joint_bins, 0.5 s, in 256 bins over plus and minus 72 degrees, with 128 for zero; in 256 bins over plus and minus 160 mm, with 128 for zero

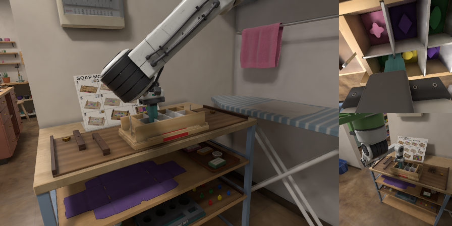R joints -71 50 90 101 -51 -97 -28, 734 73 925, 0 0 -100, 1 -100 0, 3. Torso joints 568. Base. Camera 25 407 1162, 83 -49 -26, -51 -86 -5

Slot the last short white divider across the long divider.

128 128 128 128 128 128 128 41 128 128 128 128
